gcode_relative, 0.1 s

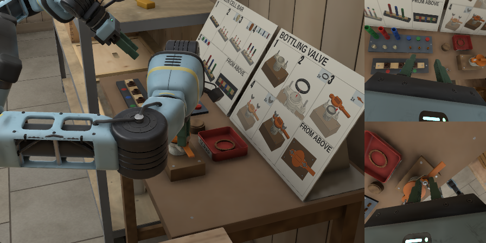R 538 -117 97, 0 -1 -100, -56 -83 1, 21. L 506 234 201, 67 -14 -73, -20 -98 0, 48. Base. Camera 227 -1070 691, 27 83 -48, 95 -32 -2

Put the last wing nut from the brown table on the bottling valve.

T1 G91 G1 X0.1 Y0.0 Z5.0
T2 G91 G1 X0.0 Y0.0 Z0.0 A0.0 B0.0 C0.0 S47.4
